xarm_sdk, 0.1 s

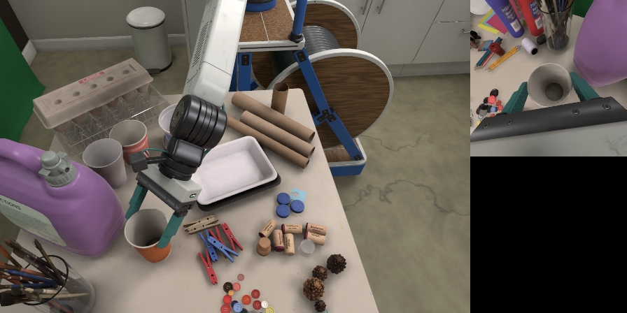R 560 903 111, 49 51 -71, 72 -70 0, 81. Camera 424 1192 666, -6 -63 -78, -100 9 1
arm.set_servo_cartesian([560.1, 903.0, 111.0, 179.9, -45.0, 45.8])
arm.set_gripper_position(626)

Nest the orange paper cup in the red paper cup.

arm.set_servo_cartesian([559.9, 902.2, 110.7, 179.9, -45.0, 45.7])
arm.set_gripper_position(603)
